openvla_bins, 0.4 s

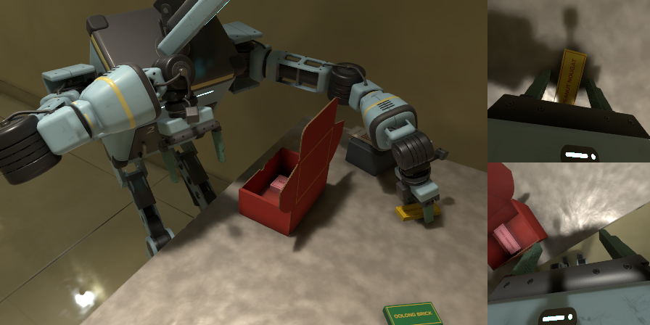R -100 9 865, 21 91 35, -80 36 -47, 110. L 456 117 1019, 36 69 63, 25 58 -78, 68. Base. Camera 727, 0 -79 -61

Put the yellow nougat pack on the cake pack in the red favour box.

128 128 128 128 128 128 255 128 128 128 128 128 128 65 128 128 128
